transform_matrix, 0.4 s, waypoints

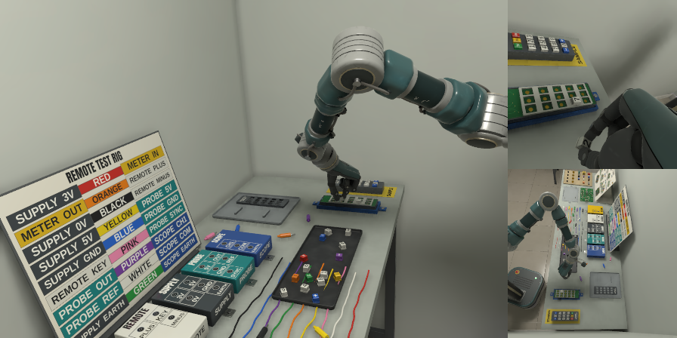R 57 -529 84, -9 -13 -99, -89 46 2, 2, tips 15 34 124, 16 56 125, 7 45 63, -10 43 56, -22 41 51. Base. Camera 1039 26 561, -70 -64 -32, -64 76 -10
matrix: -0.454 -0.887 -0.091 0.057 -0.878 0.462 -0.126 -0.529 0.154 0.022 -0.988 0.084; gripper: 0.002; thumb: 0.015 0.034 0.124; index: 0.016 0.056 0.125; middle: 0.007 0.045 0.063; ring: -0.010 0.043 0.056; little: -0.022 0.041 0.051
base: 0.000 0.000 0.000

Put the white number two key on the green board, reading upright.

matrix: 0.116 -0.993 -0.015 -0.033 -0.972 -0.110 -0.209 -0.570 0.206 0.039 -0.978 0.070; gripper: 0.000; thumb: 0.017 0.046 0.120; index: 0.018 0.045 0.121; little: -0.021 0.040 0.052
